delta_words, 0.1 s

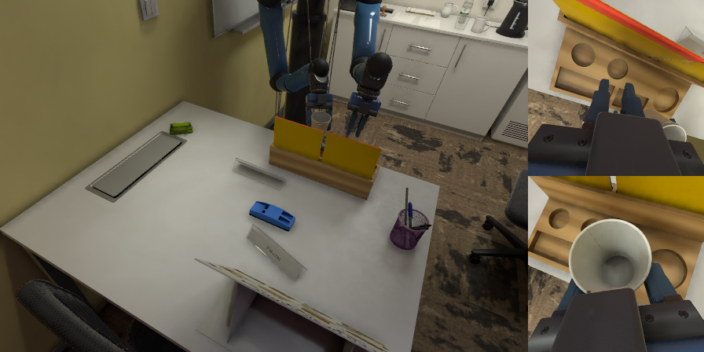R 234 696 1024, 3 74 -67, -100 1 -3, 65. L 327 627 901, -18 96 -22, -96 -12 26, 20. Base. Camera 1144, 2 68 73, 100 -3 0

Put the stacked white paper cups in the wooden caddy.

R right 45 down 25 near 15 tipnear 2 ccw 4 close 1 L right 0 B500500500
